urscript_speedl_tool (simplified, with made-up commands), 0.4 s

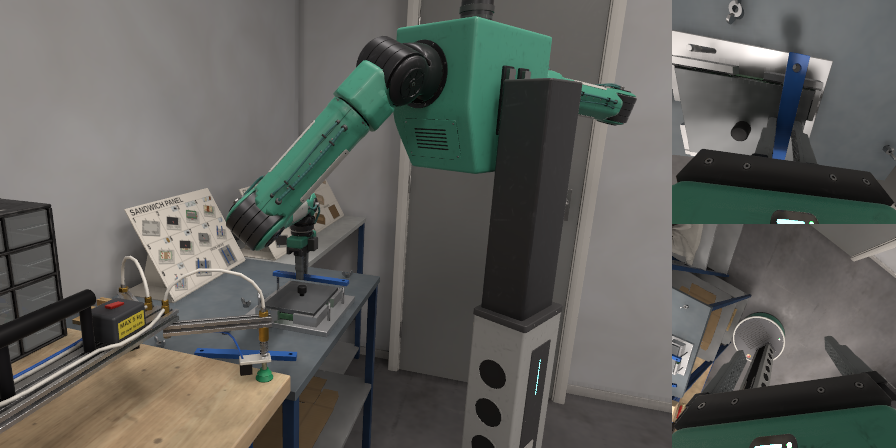R 517 89 1613, 0 100 -1, 93 0 36, 110. L -89 464 1288, 1 100 0, 33 0 94, 22. Base. Camera 550, 1 24 97, 100 -2 0

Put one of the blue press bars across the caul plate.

right: speedl(in_tool([0.000, 0.000, 0.000, 0.00, 0.00, 0.00]), a=5)
right: rq_move(0)
left: speedl(in_tool([0.001, -0.002, 0.012, 0.03, 0.01, -0.03]), a=5)
left: rq_move(254)
set_base([0.000, 0.000, 0.000])
